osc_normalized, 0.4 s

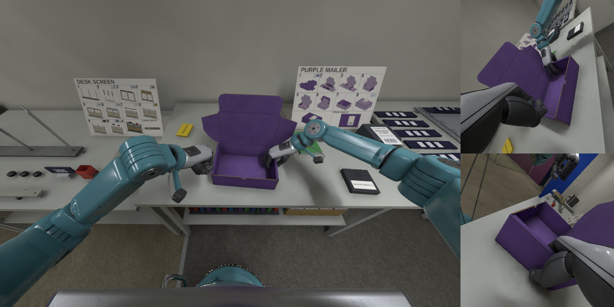R 534 -187 20, 0 0 -100, 10 100 0, 4, tips 16 45 123, 22 63 125, 4 64 124. L 432 86 147, 17 2 -99, -74 67 -11, 0, tips 34 -64 102, 21 -42 64, 5 -40 64. Base. Head 0 50. Camera 153 0 559, 64 0 -77, 0 -100 0

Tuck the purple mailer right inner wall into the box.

[0.060, -0.156, 0.001, 0.000, 0.000, 0.000, 1.00, 0.000, 0.000, 0.000, 0.000, 0.000, 0.000, 0.000, 0.000, 0.000, -0.056, 0.550, -0.063, -0.116, 0.044, 0.238, 1.00, 0.000, 0.000, 0.000, 0.000, 0.000, 0.000, 0.000, 0.000, 0.000, 0.000, 0.000, 0.000, 0.000, 0.000]
